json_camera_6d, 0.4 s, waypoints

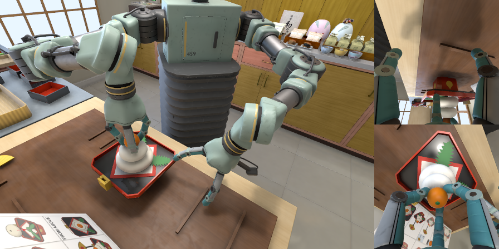R -149 49 494, -5 78 62, 97 19 -16, 32, tips 0 -23 145, 26 8 145, -14 16 144. L 40 141 539, -44 60 67, 14 78 -61, 142, tips 0 82 147, 71 -41 147, -71 -41 146. Base. Camera 515, 5 -77 -63
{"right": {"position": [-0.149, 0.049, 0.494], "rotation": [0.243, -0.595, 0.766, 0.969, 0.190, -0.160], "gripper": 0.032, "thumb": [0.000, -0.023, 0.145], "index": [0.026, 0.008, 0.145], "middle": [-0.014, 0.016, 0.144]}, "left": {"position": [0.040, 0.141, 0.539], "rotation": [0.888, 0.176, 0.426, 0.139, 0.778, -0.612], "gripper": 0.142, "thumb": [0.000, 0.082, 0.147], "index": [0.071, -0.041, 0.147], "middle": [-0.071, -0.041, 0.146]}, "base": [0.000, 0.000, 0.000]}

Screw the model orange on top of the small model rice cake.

{"right": {"position": [-0.148, 0.050, 0.494], "rotation": [0.300, -0.585, 0.753, 0.953, 0.225, -0.205], "gripper": 0.017, "thumb": [0.000, 0.010, 0.125], "index": [-0.016, -0.010, 0.116], "middle": [0.017, -0.010, 0.115]}, "left": {"position": [0.040, 0.142, 0.539], "rotation": [0.888, 0.176, 0.426, 0.139, 0.779, -0.611], "gripper": 0.142, "thumb": [0.000, 0.082, 0.147], "index": [0.071, -0.041, 0.147], "middle": [-0.072, -0.041, 0.146]}, "base": [0.000, 0.000, 0.000]}
